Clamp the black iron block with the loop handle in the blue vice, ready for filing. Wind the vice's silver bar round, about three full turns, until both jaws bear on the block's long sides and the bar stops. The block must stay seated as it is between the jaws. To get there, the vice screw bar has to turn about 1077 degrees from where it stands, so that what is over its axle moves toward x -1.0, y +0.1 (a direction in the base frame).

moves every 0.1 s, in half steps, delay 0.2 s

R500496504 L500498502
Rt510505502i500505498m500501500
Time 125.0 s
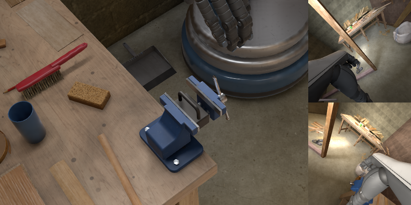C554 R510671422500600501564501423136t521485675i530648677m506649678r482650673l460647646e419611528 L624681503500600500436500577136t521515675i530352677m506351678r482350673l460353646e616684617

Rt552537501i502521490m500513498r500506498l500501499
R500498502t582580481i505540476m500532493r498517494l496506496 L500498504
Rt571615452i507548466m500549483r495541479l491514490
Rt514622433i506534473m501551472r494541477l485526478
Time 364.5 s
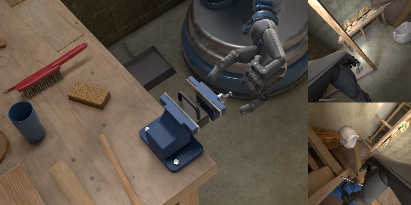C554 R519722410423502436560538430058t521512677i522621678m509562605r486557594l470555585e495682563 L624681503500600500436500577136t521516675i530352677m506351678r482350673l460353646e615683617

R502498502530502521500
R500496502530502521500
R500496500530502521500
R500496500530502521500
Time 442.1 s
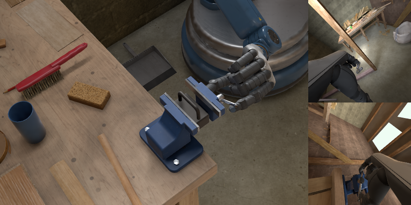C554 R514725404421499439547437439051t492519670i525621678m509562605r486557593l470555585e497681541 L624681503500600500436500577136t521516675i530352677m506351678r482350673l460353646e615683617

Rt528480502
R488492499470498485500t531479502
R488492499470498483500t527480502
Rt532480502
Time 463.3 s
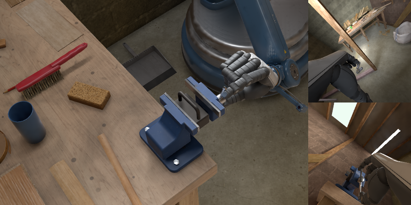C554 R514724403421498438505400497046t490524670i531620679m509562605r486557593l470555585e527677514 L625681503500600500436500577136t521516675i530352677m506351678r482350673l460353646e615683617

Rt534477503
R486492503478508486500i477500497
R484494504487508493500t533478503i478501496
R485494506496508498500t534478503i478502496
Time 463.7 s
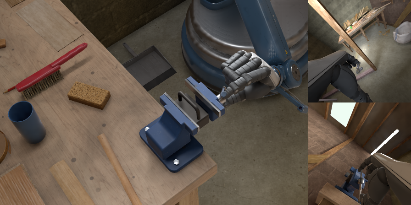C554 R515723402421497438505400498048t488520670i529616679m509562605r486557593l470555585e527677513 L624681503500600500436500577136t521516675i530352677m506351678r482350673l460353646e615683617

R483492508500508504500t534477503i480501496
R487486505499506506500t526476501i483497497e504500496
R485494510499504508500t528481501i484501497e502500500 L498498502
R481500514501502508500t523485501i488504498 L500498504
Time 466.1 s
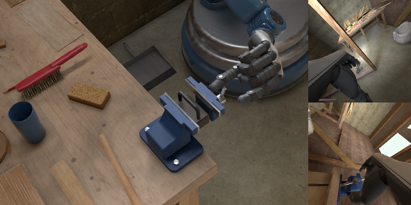C554 R518722410420498439556458428058t522512676i521621678m509562605r486557593l470555585e494681550 L624681503500600501436500577136t521516675i530352677m506351678r482350673l460353646e615683617

R498496502528498521500
R500498502530498521500
R500496504530500521500e496500515
R500496504530500521500e486496501
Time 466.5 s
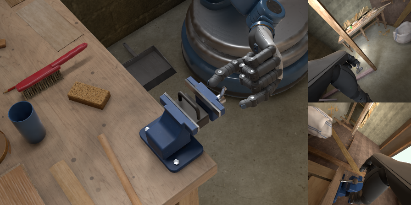C554 R518722410421499439561484422058t522512676i521621678m509562605r486557593l470555585e492681556 L624681503500600501436500577136t521516675i530352677m506351678r482350673l460353646e615683617

R500496502530500521500
R500498502530500521500
R502498502530500521500
R500494502530500521500
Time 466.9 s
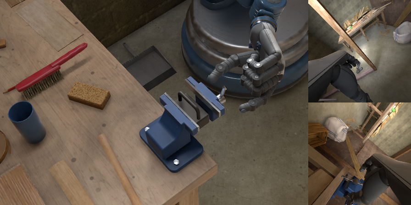C554 R518722410421500439561512421058t521512676i521621678m509562605r486557593l470555585e490681558 L624681503500600500436500577136t521516675i530352677m506351678r482350673l460353646e615683617

R500494502530500519500
R498496502530500519500
R498498502530500521500
R500496502530500521500
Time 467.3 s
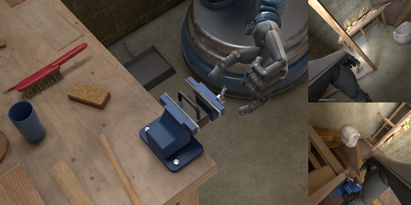C554 R519722410421501439557538427058t521512676i521621678m509562605r486557593l470555585e493681558 L624681503500600500436500577136t521516675i530352677m506351678r482350673l460353646e615683617

R502496502530500521500
R502496502530500521500
R502496502530502521500
R500496502530502521500
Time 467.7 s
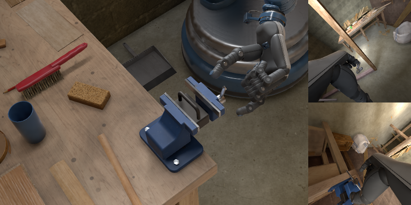C554 R519722410421501438549562439058t521512676i521621678m509562605r486557593l470555585e493681554 L624681503500600500436500577136t521516675i530352677m506351678r482350673l460353646e615683617

R500496502530502521500e527506469
R500496502530502521500
R502496502530502521500
R500496500530502521500
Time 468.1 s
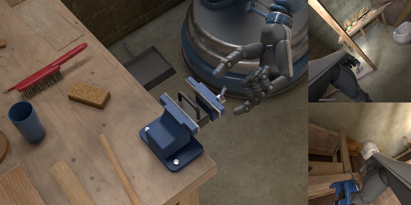C554 R519722410421502439537581455058t521512676i521621678m509562605r486557593l470555585e496682548 L624681503500600500436500577136t521516675i530352677m506351678r482350673l460353646e615683617

R500498500530502521500
R500496502530502521500
R500496502530502521500
R500496502530504521500
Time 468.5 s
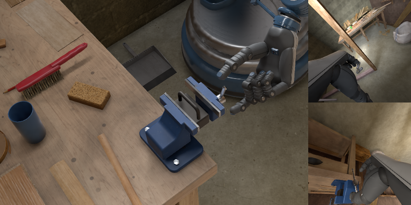C554 R519722410421503439523594475058t521512676i521621678m509562605r486557593l470555585e500682541 L624681503500600500436500577136t521516675i530352677m506351678r482350673l460353646e615683617

R500496500528504521500
R500496500528502521500
R500498502530502521500e534494462
R500496502530502521500
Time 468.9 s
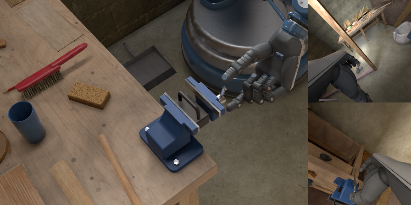C554 R519722410420503440507600496058t521512676i521621678m509562605r486557593l470555585e505681533 L624681503500600500436500577136t521516675i530352677m506351678r482350673l460353646e615683617

R502496502528502521500
R500498502528502521500
R500498502530502521500
R500496502531502523500
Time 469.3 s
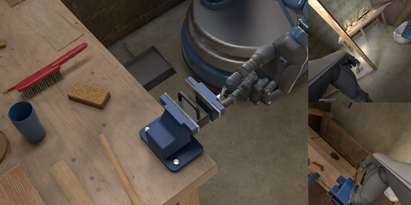C554 R519722410419503441491598518058t521512676i521621678m509562605r486557593l470555585e510680525 L624681503500600500436500577136t521516675i530352677m506351678r482350673l460353646e615683617

R500496502531502523500
R500498502528502521500
R502498502528502521500
R500496502526502519500
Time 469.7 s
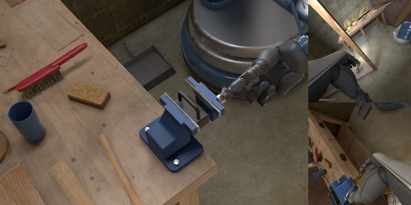C554 R519722410419503442475588539058t521512676i521621678m509562605r486557593l470555585e515678518 L624681503500600500436500577136t521516675i530352677m506351678r482350673l460353646e615683617

R500494500517502512500
hold
hold
R500498504
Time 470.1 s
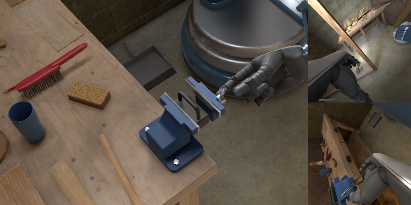C554 R519722410418502443465577553058t521512676i521621678m509562605r486557593l470555585e519676511 L624681503500600500436500577136t521516675i530352677m506351678r482350673l460353646e615683617

hold
hold
R500498502
hold
R500498502
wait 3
R489498495
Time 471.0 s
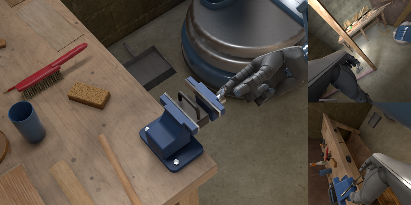C554 R519722410418502443466578553058t521512676i521621678m509562605r486557593l470555585e519676511 L624681503500600500436500577136t521516675i530352677m506351678r482350673l460353646e615683617

R478496486
R472496481
R474496485
R479496488498500498500
R485496494493500495500
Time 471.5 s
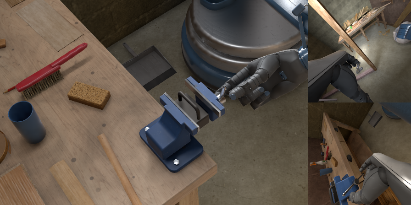C554 R515722407418502443466578553058t521512676i521621678m509562605r486557593l470555585e518675509 L624681503500600500436500577136t521516675i530352677m506351678r482350673l460353646e615683617

R494496497485500490500
R498496502480498486500
R500496502478498484500
R500496502478500484500
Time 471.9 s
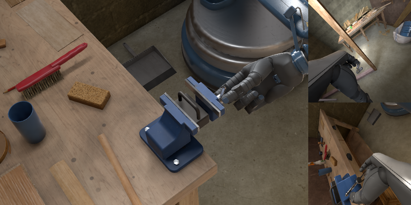C554 R512722405418502443469582549058t521512676i521621678m509562605r486557593l470555585e515675510 L624681503500600501436500577136t521516675i530352677m506351678r482350673l460353646e615683617

R500496502481500488500
R498496502485498490500e496508519
R498498502485498490500t505500501
R500496500485500490500t507501501i497500499
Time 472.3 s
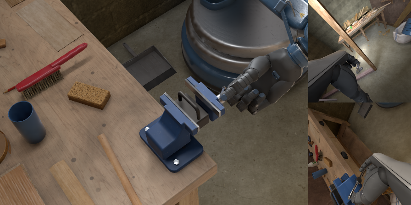C554 R512722405418503443478591536058t517512676i523621678m509562605r486557593l470555585e512676514 L624681503500600501436500577136t521516675i530352677m506351678r482350673l460353646e615683617

R500496500483500488500t510501501
R500498498481500488500t514501501
R500498498478498486500t517501501i495501500
R500496498478498484500t520501501i492501499
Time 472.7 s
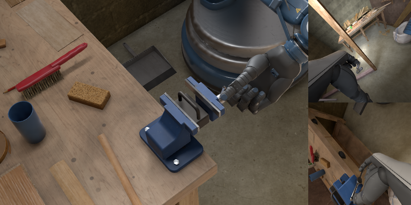C554 R512722405418503443483594530058t511511676i526621678m509562605r486557593l470555585e511677518 L624681503500600500436500577136t521516675i530352677m506351678r482350673l460353646e615683617

R500496498476500482500t523501501i490502499
R502496496472500481500t527501501i489502499
R501498494470500479500t529501502i488502499
R501496494467498477500t532501502i486503499
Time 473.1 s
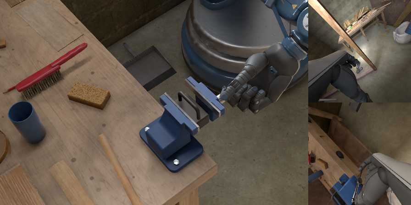C554 R511722406418503442487596525057t506512675i528619678m509562605r486557593l470555585e509678520 L624681503500600500436500577136t521516675i530352677m506351678r482350673l460353646e615683617

R501496494465498476500t535502502i485503498
R501496492461500474500i484504498
R501496492459500474500t541501502i482504498
R501496492459500472500t544501501i479504497
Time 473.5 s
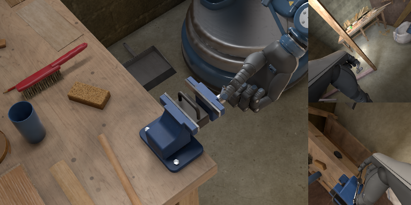C554 R511722406419504442491598519056t502513674i529619679m509562605r486557593l470555585e508679522 L624681503500600500436500577136t521516675i530352677m506351678r482350673l460353646e615683617

R499496492457498470500t546500501i476504497
R499498494455498471500t542499501i472504496
R498500496457500470500t545496501i471510496
R497498494455500471500t543495502i470512496 L500498502e510500497
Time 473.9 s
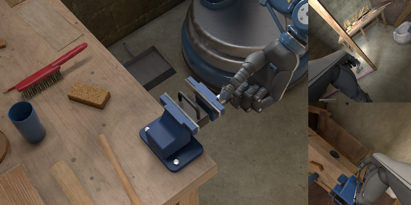C554 R512722405419504442497599511048t503519674i534614679m509562605r486557593l470555585e507679524 L624681503500600501436500577136t521516675i530352677m506351678r482350673l460353646e615683617

R497500494455500471500t543494502i468513496
R495500494454500469500t543492502i466515495
R496500496t543491502i464517495
Rt544489503i462518495
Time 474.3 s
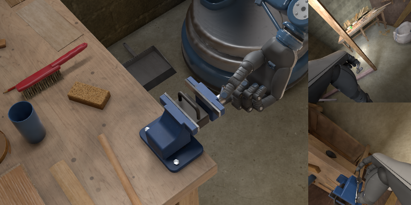C554 R512722405419504441503600503045t499521673i540613679m509562605r486557593l470555585e505680527 L624681503500600500436500577136t521516675i530352677m506351678r482350673l460353646e616683617

Rt544487503i461519495
Rt544486503i461520495
Rt543485503i460521494
Rt544484503i460522494
R494502497467500477500t544483503i460523494
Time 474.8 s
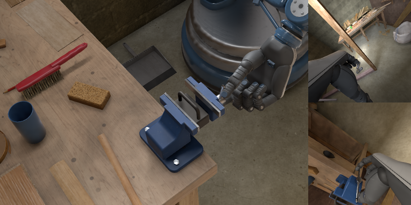C554 R512722405419504441506600499044t498522673i542614679m509562605r486557593l470555585e504680528 L624681503500600500436500577136t521516675i530352677m506351678r482350673l460353646e616683617

Rt543481502i459524493
R494502497467500477500t543480502
R492502497465500478500t543479502i459525492
Rt542478502i459526492
